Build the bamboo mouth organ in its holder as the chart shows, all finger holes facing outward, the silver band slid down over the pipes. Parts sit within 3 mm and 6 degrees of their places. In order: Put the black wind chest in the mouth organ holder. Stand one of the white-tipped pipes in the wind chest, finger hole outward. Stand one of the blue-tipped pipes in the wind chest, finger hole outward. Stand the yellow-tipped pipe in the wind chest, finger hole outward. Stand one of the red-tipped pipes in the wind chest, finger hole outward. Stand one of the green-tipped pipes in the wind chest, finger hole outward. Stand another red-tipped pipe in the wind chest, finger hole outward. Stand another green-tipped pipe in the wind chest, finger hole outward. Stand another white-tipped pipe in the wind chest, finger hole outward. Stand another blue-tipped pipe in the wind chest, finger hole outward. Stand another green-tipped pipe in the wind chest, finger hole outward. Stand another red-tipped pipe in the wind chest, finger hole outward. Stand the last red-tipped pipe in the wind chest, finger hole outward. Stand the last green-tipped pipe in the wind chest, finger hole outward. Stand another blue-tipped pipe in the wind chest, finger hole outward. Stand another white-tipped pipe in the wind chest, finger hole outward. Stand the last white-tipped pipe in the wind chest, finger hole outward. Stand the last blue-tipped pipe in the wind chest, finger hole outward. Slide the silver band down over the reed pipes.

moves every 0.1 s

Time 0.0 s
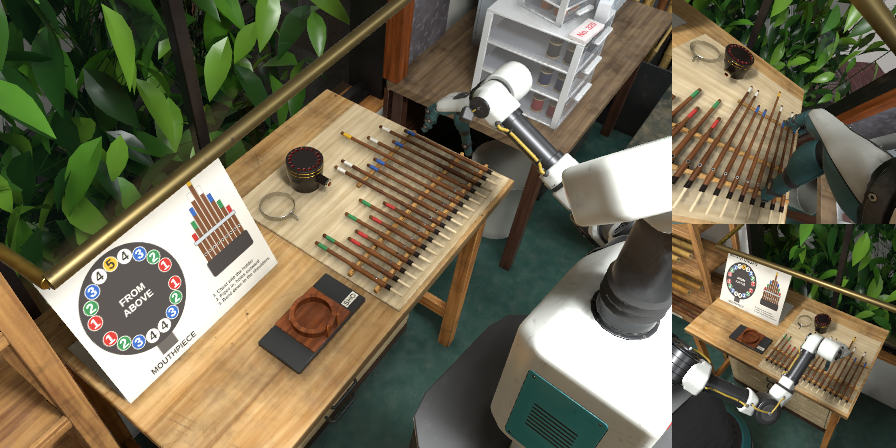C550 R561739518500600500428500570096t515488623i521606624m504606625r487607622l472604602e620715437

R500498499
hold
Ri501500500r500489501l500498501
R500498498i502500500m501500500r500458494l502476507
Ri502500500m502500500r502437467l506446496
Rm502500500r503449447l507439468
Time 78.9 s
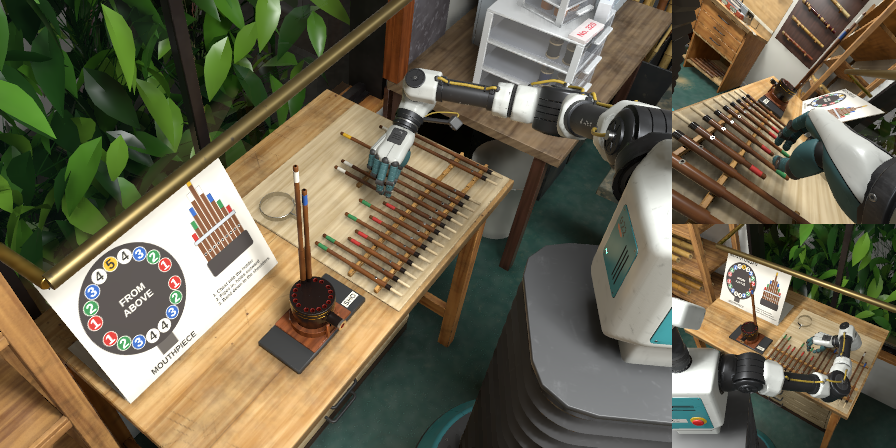C550 R529762502481593468453463420014t515532625i524562626m506561626r490540566l478539559e612705501

B510466477
B513458472
B514455470
B513456471
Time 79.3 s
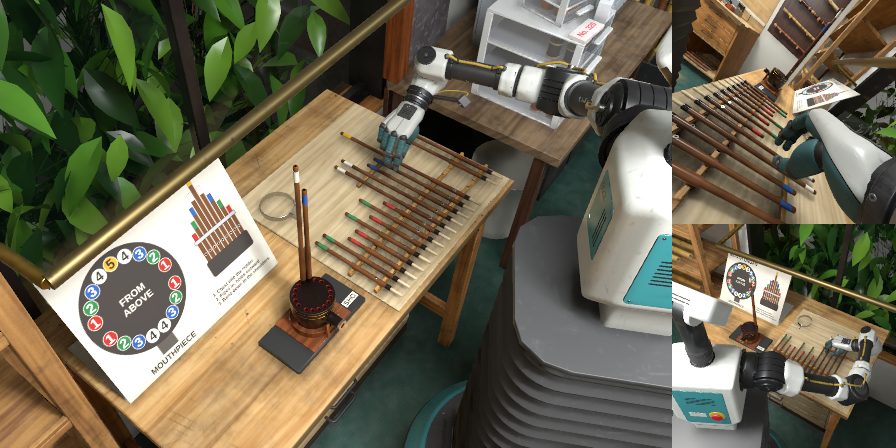C550 R535763527479593469447463424014t515532625i524562626m506561626r490540566l478539559e617705518

B510465477
B506478485
hold
hold
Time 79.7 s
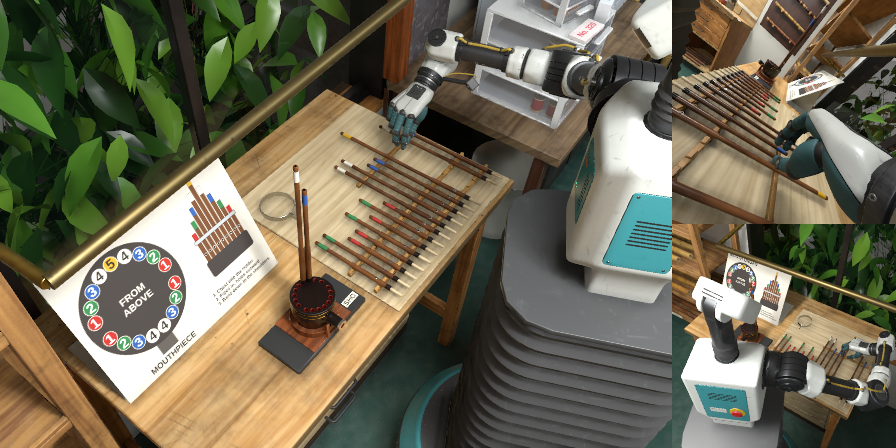C550 R540763542477593470444462426014t515532625i524562626m506561626r490540566l478539559e623704529

hold
hold
hold
hold
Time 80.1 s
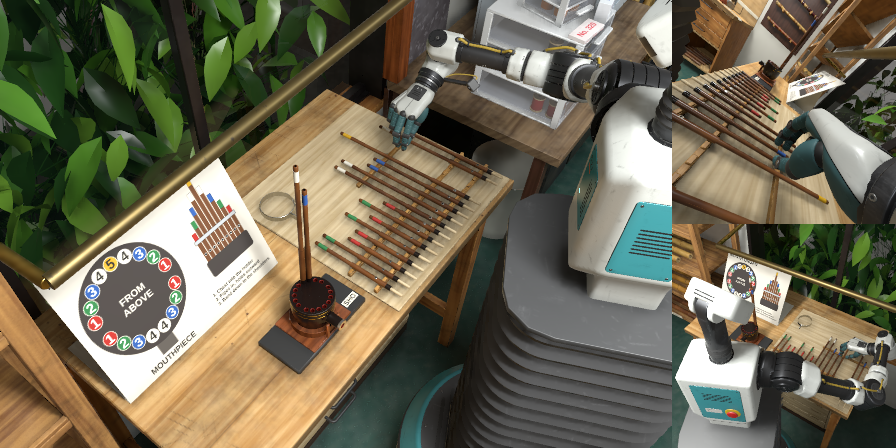C550 R540762540478593471444463426014t515532625i524562626m506561626r490540566l478539559e622705528

hold
hold
hold
hold
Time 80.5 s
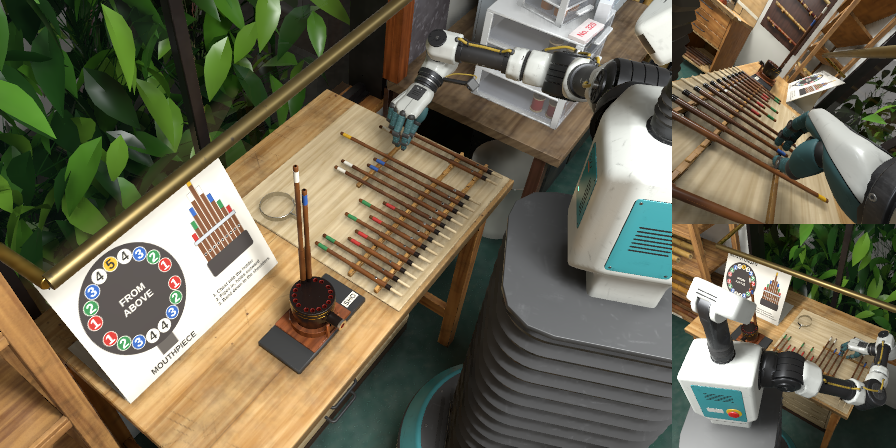C550 R540762541478593470444463426014t515532625i524562626m506561626r490540566l478539559e622705528

R503502498
R505505497501499500500
R504507497
R501507497
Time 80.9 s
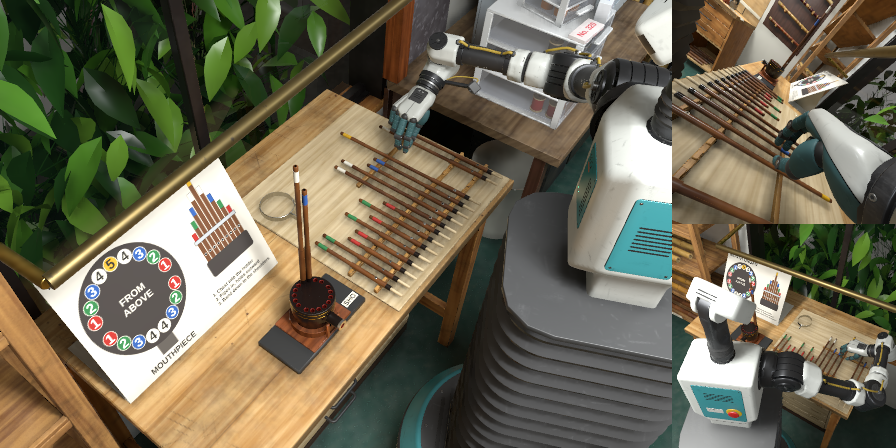C550 R542765540478593471444463425014t515532625i524562626m506561626r490540566l478539559e623705527

R499505498
R500502498
hold
hold
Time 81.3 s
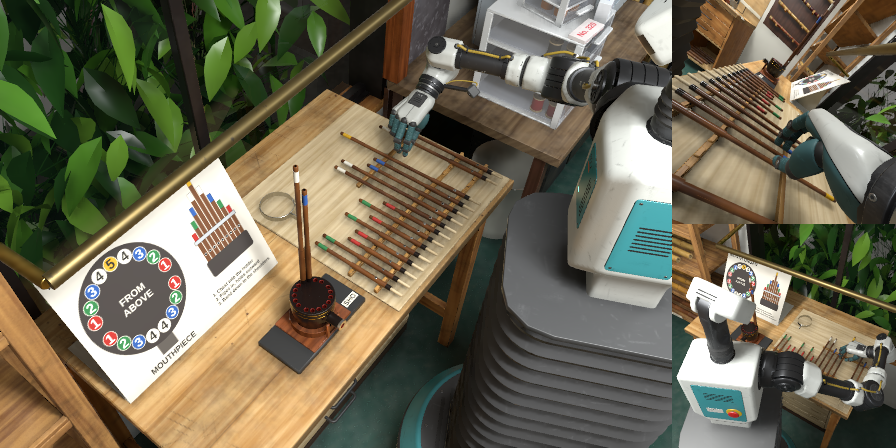C550 R542767540478593471444463425014t515532625i524562626m506561626r490540566l478539559e622707527

R500498499
hold
R500499499
R499505498
R498512496500501500500
R498515496
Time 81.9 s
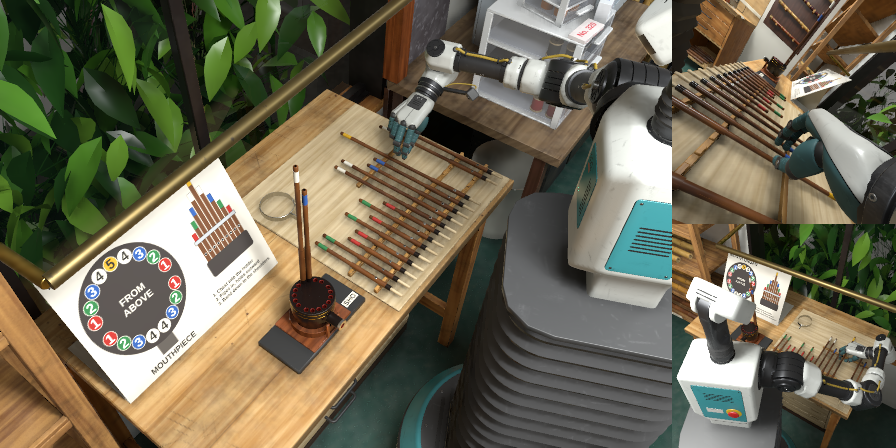C550 R541769539478593471444463426014t515532625i524562626m506561626r490540566l478539559e621709525

R498515497500501499500
R498513497
R498510496500500500500
R499505497
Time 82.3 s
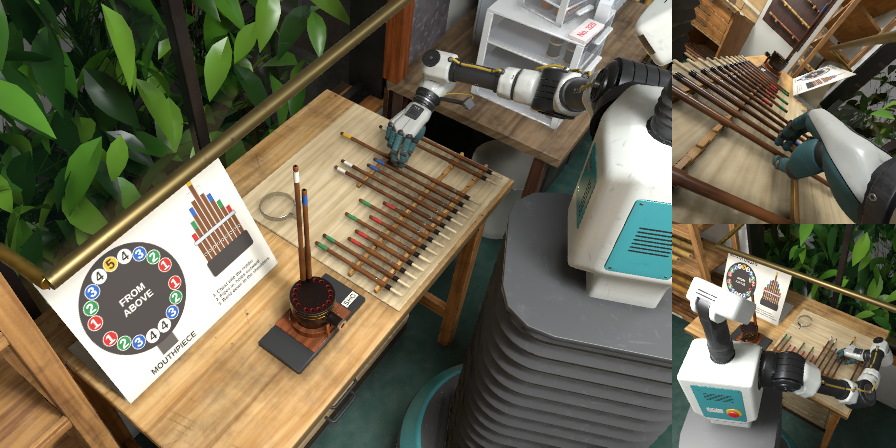C550 R540776538478593471443463426014t515532625i524562626m506561626r490540566l478539559e617712523

R500503498
hold
hold
hold
Rt500506500i499493500m500494500
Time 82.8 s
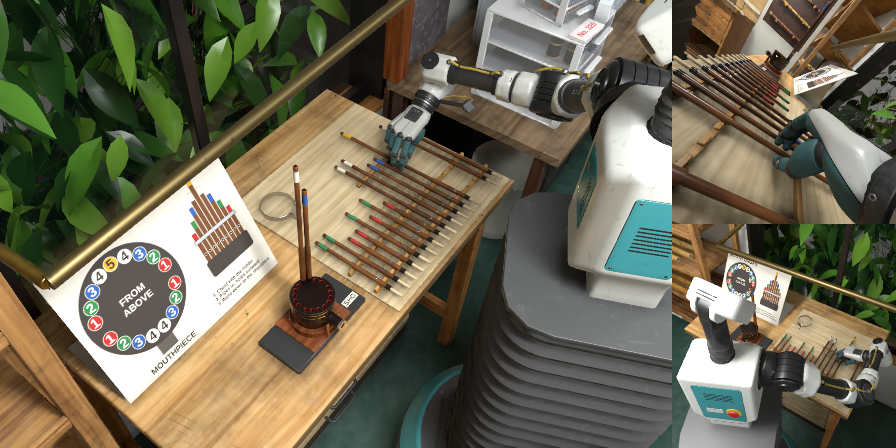C550 R540777538478593471443463426014t515533625i524561626m506561626r490540566l478539559e616713522

hold
Rt500506499i499492499m500494499
Ri500496499m500498499
R501498499t501509497i499495498m499496498r500500499l500500499
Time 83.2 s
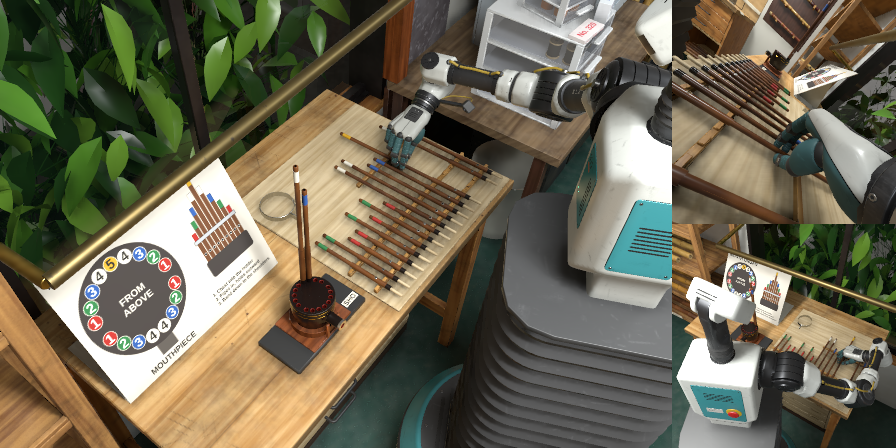C550 R540777538478593471443463426006t515536625i524556626m507557626r490540566l478539559e616713522

Rt501515495i498493497m499495497r500500497l501500497
Rt501516494i498492497m499494497
Rr500500497
Rr500500497l501500498
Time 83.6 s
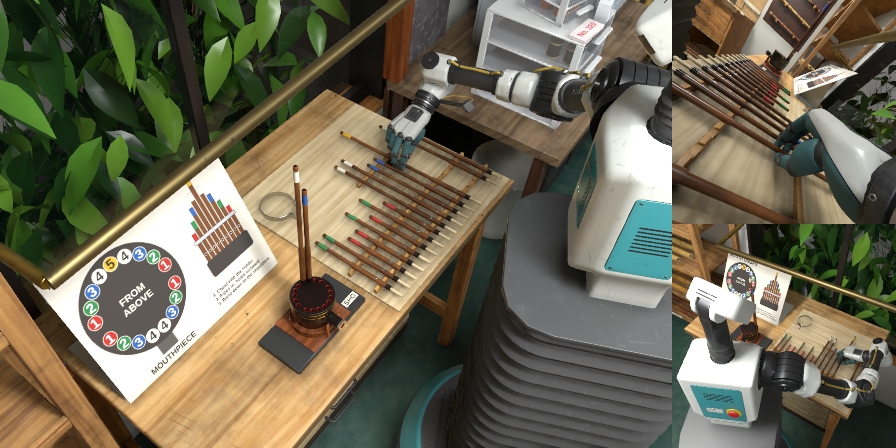C550 R540777538478593471443463426004t515537624i524556626m506557625r490540562l479539556e617713522

Rt502514495l500500498
Rr500500497l500500498
Rr500501497l500500498
hold
R500491499r500501498l500501498
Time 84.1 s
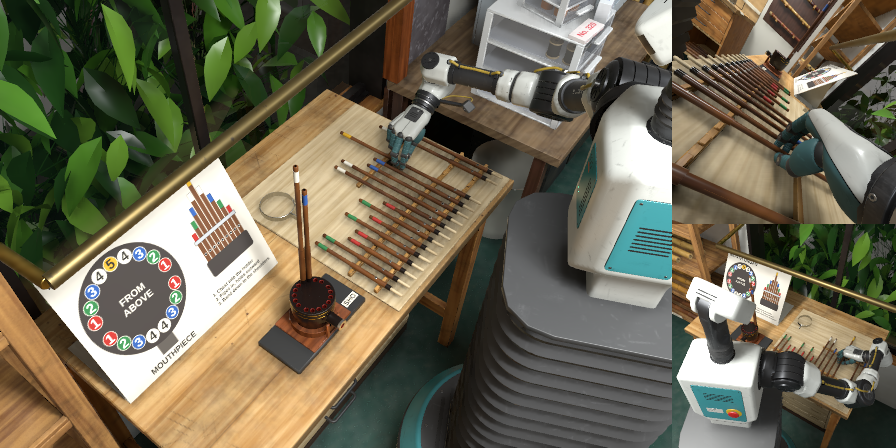C550 R540777538478593471443463426004t515537624i524556626m506557625r490541558l479540553e617713522

R500479499
R503473501502500499500
R506474506504500498500r500501499l500501499
R511481513508499495500
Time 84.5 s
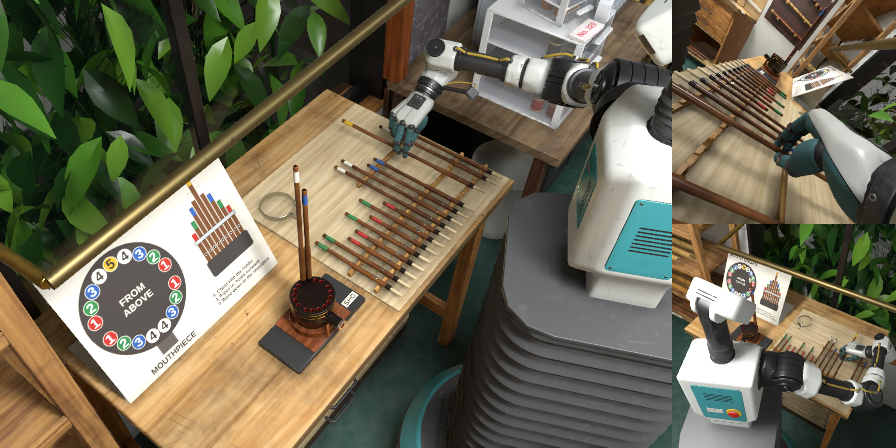C550 R542767541480595475443468425004t515537624i524556626m506557625r490541557l478541552e622707526

R515487522513499492500
R518491527516498489500r499501499
R518493529518498488500
R516493528520499488500
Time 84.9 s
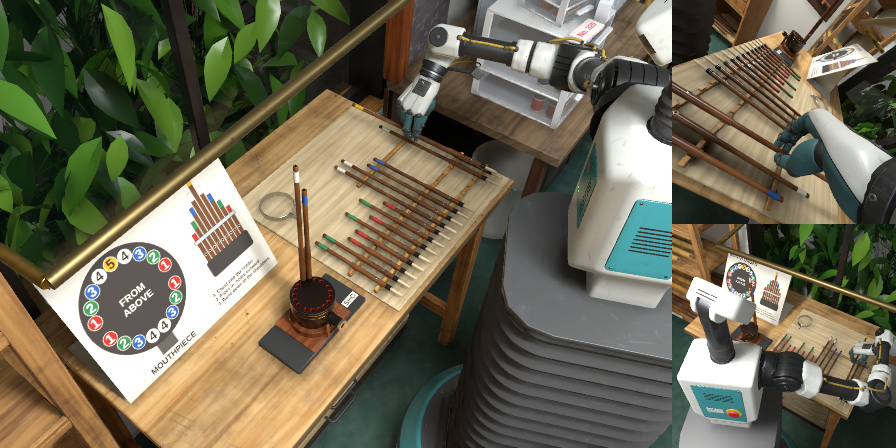C550 R549764553496600498442496419004t515537624i524556626m506557625r490542556l478541551e625701530

R515493527521500488500
R514493525520500488500
R514494523520500489500
R512494521521500489500
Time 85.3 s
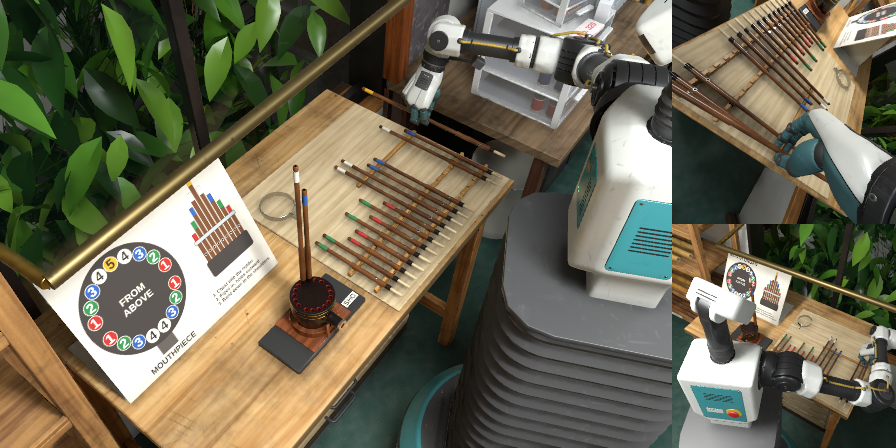C550 R555763564510597524443525422004t515537624i524556626m506557625r490542556l478541551e627698531

R512494520522501490500
R511495517522502491500
R511496515522503492500
R511497513522503493500
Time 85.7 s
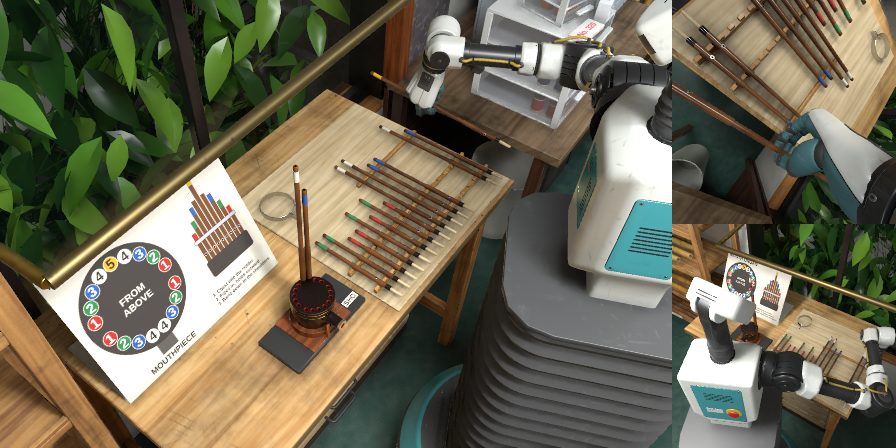C550 R561760574525580555447559439004t515537624i524556626m506557625r490542556l478541551e630699530

R511497512522503494500
R512496510523504496500
R512495508523504497500
R512493506524503498500
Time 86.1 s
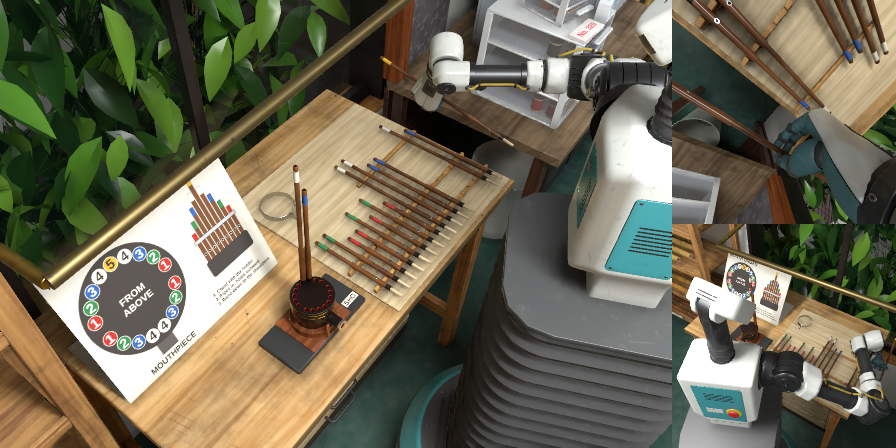C550 R566758580533556576448578465004t515537624i524556626m506557625r490542556l478541551e634704527

R513492505524504499500
R513491503523504500500
R514489501523503501500t501514495i498491496
R514487500524503501500
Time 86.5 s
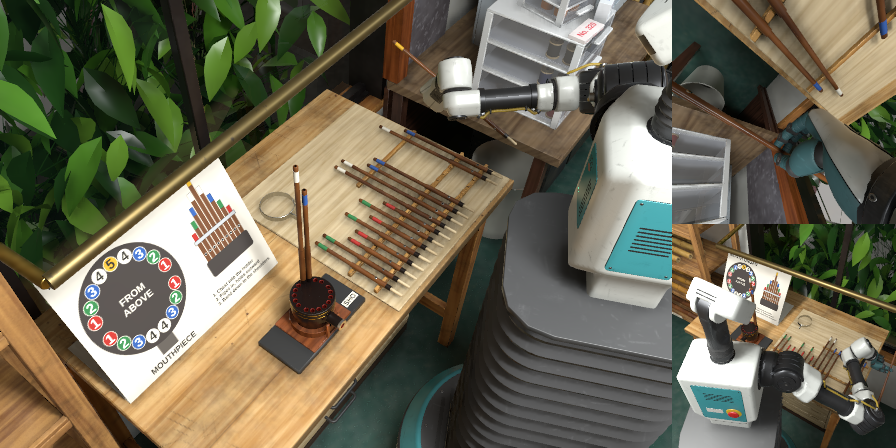C550 R572753582536529589446584495004t515537624i524556626m506557625r490542556l478541551e640709522

R513486499523503502500
R513485496523503503500
R512483494524503505500
R511482492523503505500
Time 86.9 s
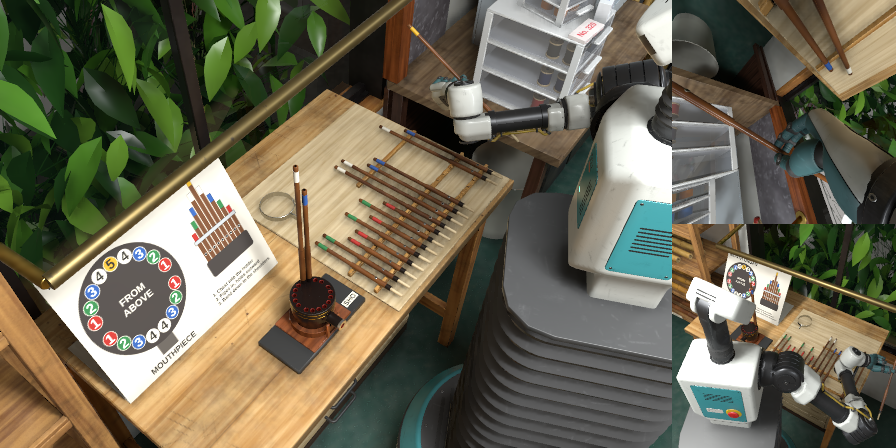C550 R578746580540501592441577525004t514537624i524556625m506557625r490542556l478541551e645714515

R510482490523502506500
R508481489523501506500
R506481486523501506500
R503480484523501507500
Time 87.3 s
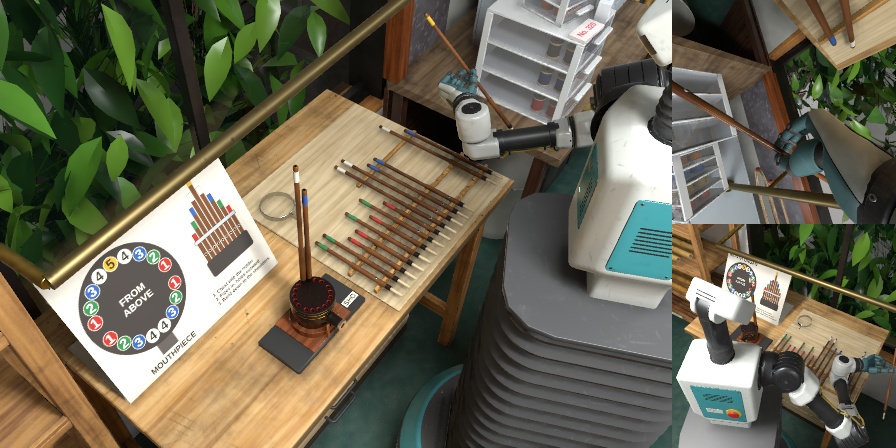C550 R581738575543476587435559548004t514537624i523555625m506557625r490542556l478541551e649719508

R500479481522501508500
R497477478522500509500
R493476475522499509500
R490476472521498509500
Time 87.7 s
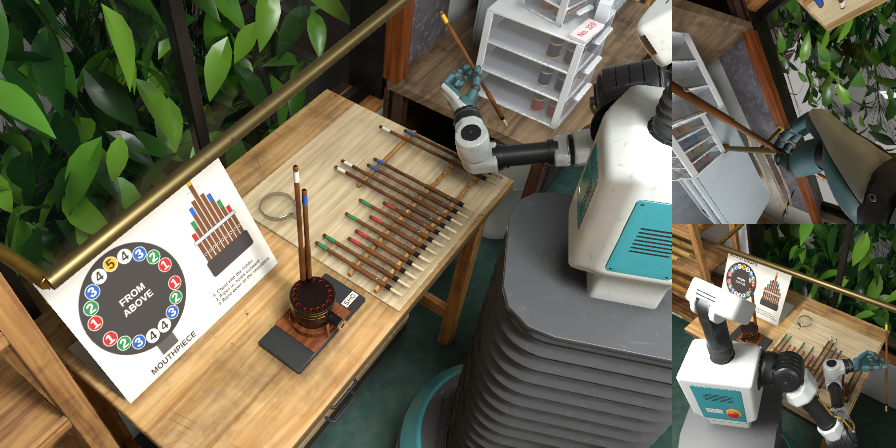C550 R580728565547456576428532562004t514537624i523555625m506557625r490542556l478541551e648725500

R487477471519498508500
R488480474516498507500
R490484480513499506500
R493490488508500503500
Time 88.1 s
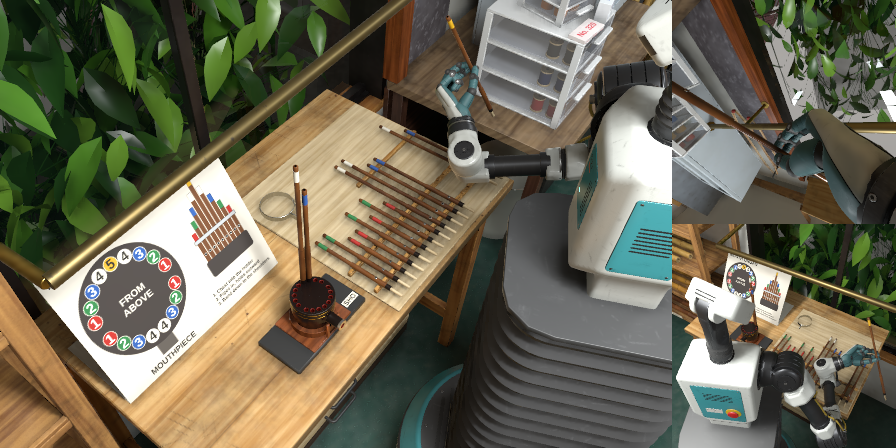C550 R576720555551446567425511565004t514537624i523555625m506557625r490542556l478541551e644731494

R496495495
hold
hold
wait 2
R498498500
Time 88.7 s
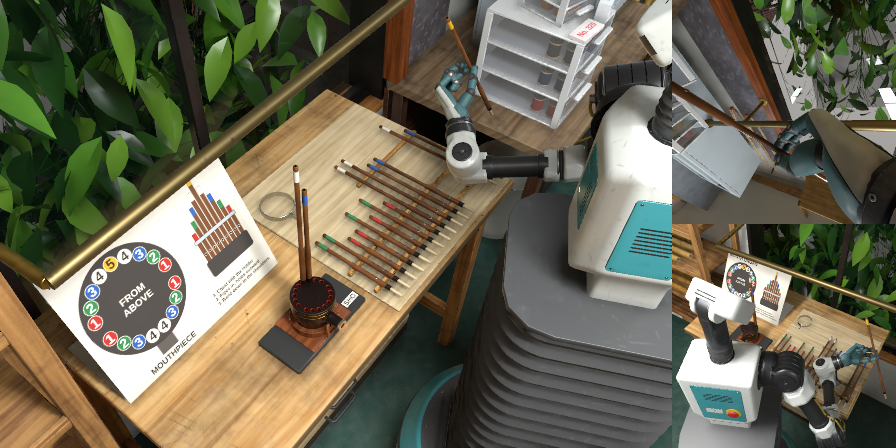C550 R575720555551445567425510565004t514537624i523555625m506557625r490542556l478541551e643732494

hold
hold
hold
hold
B501503499
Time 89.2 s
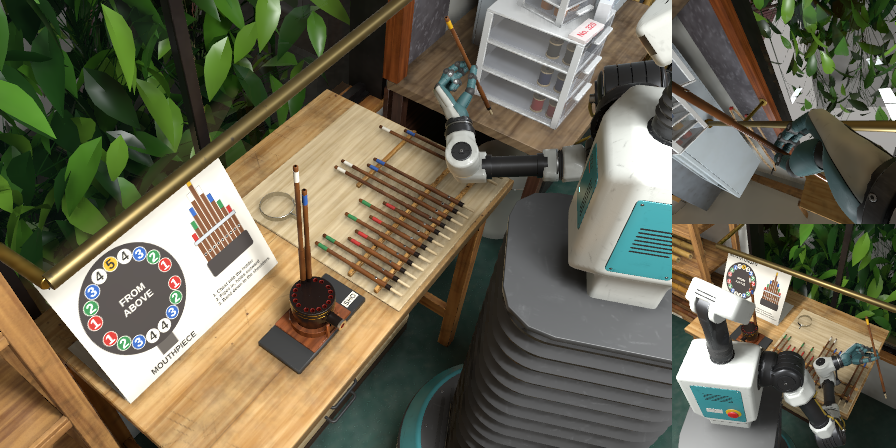C550 R575720555551445567425510565004t514537624i523555625m506557625r490542556l478541551e643732494

B502508497
B503515495
B504521493
B506526492
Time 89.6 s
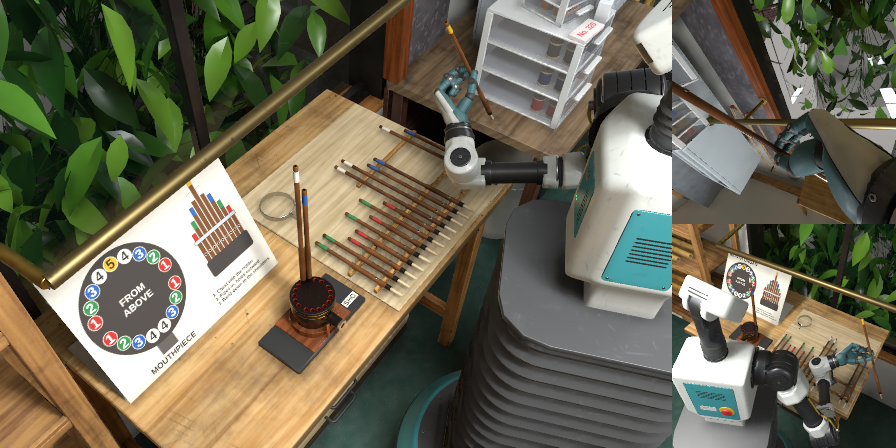C550 R574720549552445566426510567004t514537624i523555625m506557625r490542556l478541551e641732488

B507532490
B508537488
B509543486
Rt502514496i499492498m500493497 B511548484
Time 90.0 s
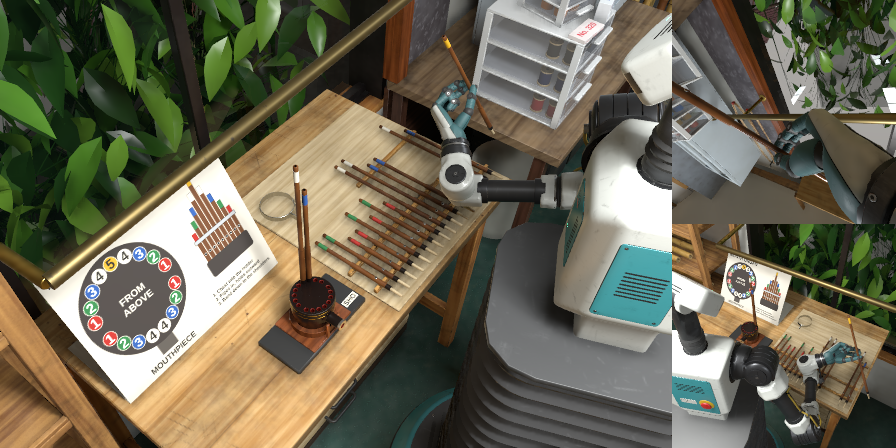C550 R572720535554445564429510569004t514537624i524555625m506557625r490542556l478541551e637732472

B512552482
B513555482
B513559481
B514562479
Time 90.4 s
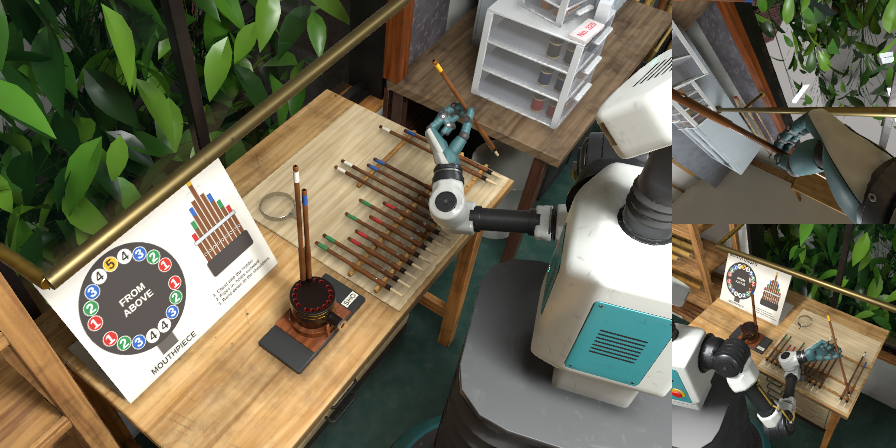C550 R567720515558445560433510573004t514537625i524555626m506557625r490542556l478541551e629732449

B515566478
B516569477
B516569477
B517571477
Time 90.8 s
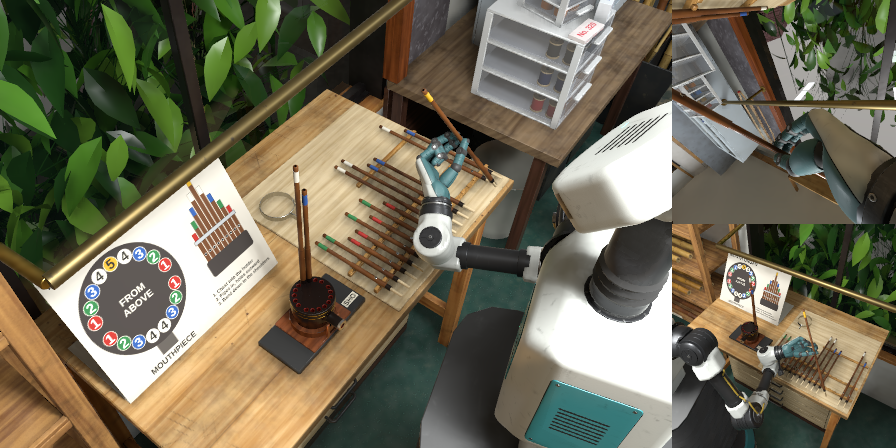C550 R561720490562445556438510578004t514537625i524555626m506557625r490542556l478541551e618732421

B517572476
Rt503515495 B516571476
B516572476
B516571477
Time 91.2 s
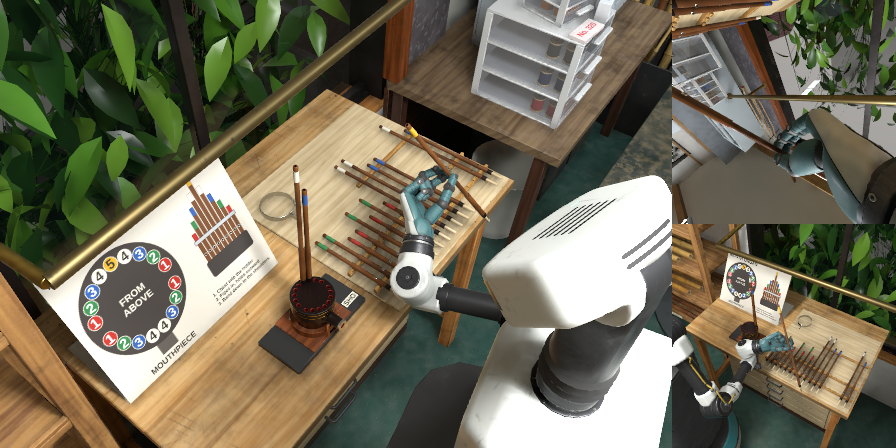C550 R552720465566445552444510582004t515537625i524555626m506557625r490542556l478541551e604732392

B516570477
B516568478
B516567478
B514562479
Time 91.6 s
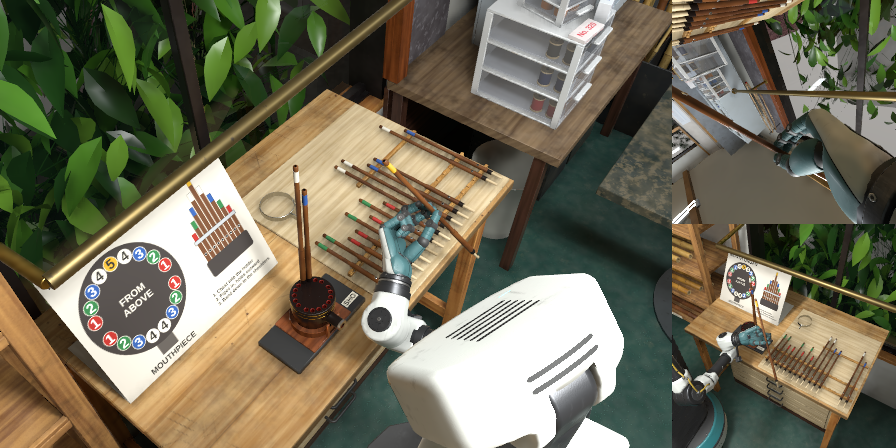C550 R542720442569445547449510586004t515537625i524555626m506557625r490542556l478541551e589732366

B513560480
B513556482
B512553483
B510547484
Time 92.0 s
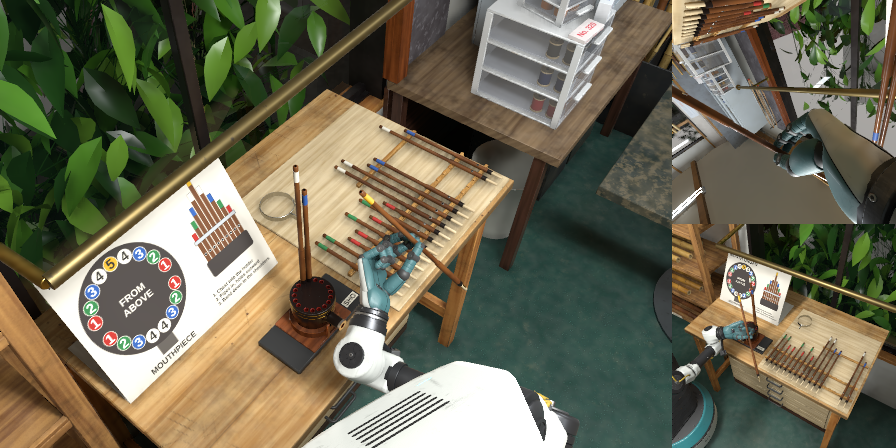C550 R533720426571445544454510588004t515537625i524555626m506557625r490542556l478541551e575732345

B510544485
B509538487
B507534489
B506527491
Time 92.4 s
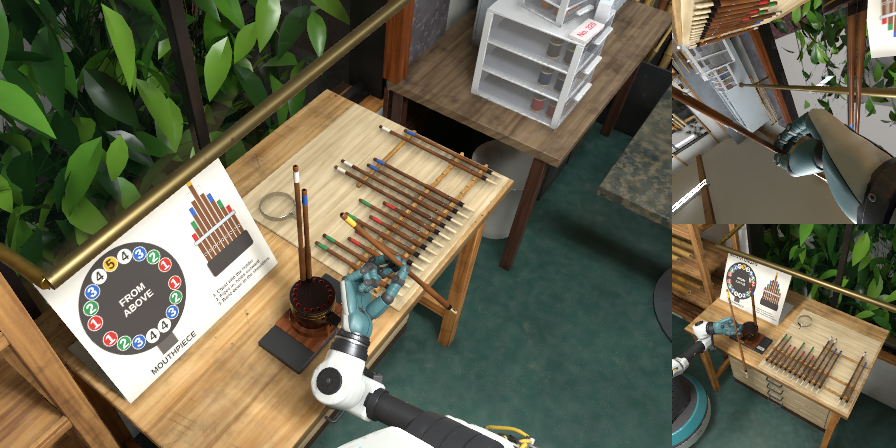C550 R526720414573445541457510590004t515537625i524555626m506557625r490542556l478541551e565732331

B505522493
B503516495
B502510497
hold
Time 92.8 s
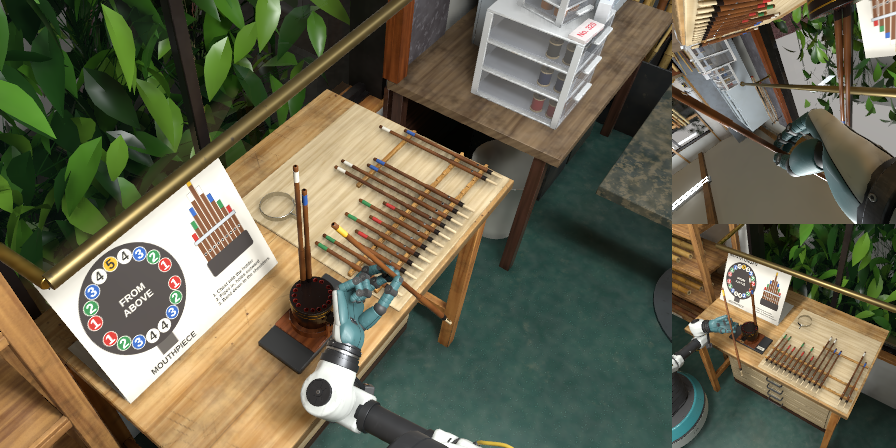C550 R523720408574445540459510591004t515537625i524555626m506557625r490542556l478541551e560732325

hold
hold
hold
hold
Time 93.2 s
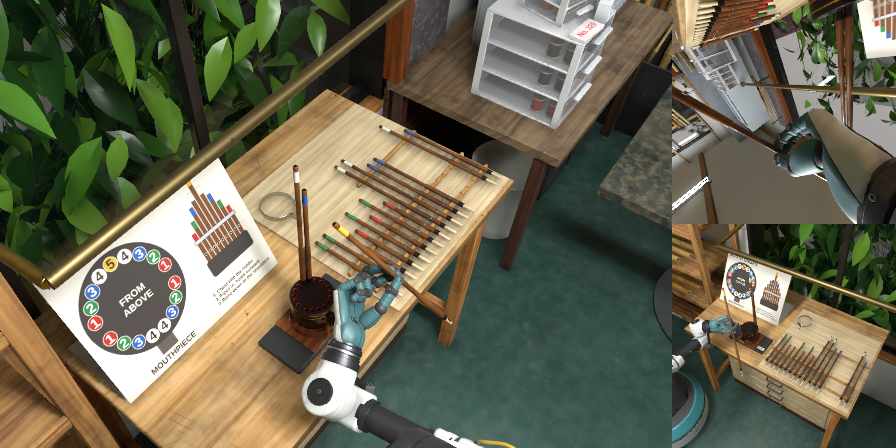C550 R523720409574445540459510591004t515537625i524555626m506557625r490542556l478541551e560732324

R492492499502503502500
R485486501503507505500
R478480501505511507500
R473474501506514509500
